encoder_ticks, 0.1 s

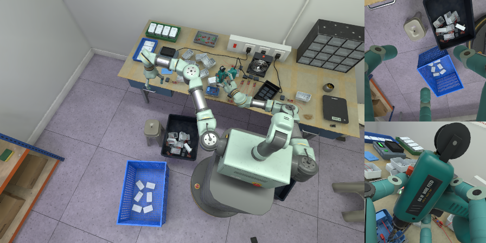R joints 73 -1 -101 81 -13 -47 -144, 607 258 195, 70 71 -7, 70 -70 -15, 60, tips 0 -35 146, 21 22 148, -42 26 146. L joints 102 26 90 62 -66 -110 55, 392 685 235, 0 0 -100, 29 -96 0, 88, tips 0 52 147, 45 -26 147, -45 -26 147. Torso joints 354. Base. Camera -267 236 1275, 39 15 -91, 31 -95 -2
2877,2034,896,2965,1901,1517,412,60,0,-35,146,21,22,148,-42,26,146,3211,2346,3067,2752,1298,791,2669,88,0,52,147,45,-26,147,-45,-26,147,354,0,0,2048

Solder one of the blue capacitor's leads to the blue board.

2878,2034,896,2966,1900,1517,411,45,0,-24,143,16,8,145,-37,24,146,3211,2346,3067,2753,1298,792,2668,89,0,52,147,45,-26,147,-45,-26,147,354,0,0,2048
